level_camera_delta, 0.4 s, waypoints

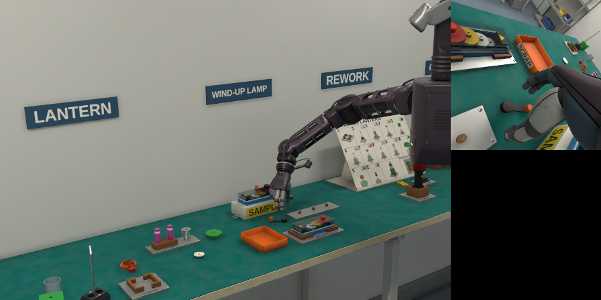R 186 676 1809, 1 100 -1, -44 0 -90, 65, tips 13 1 105, 20 78 106, 6 78 105, -8 34 55, -18 33 50. Base. Camera 737, -1 25 97, 100 3 0

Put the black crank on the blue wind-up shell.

R498508503501505502500t500500500i500500500m500500500r500500500l500500500 B500500500
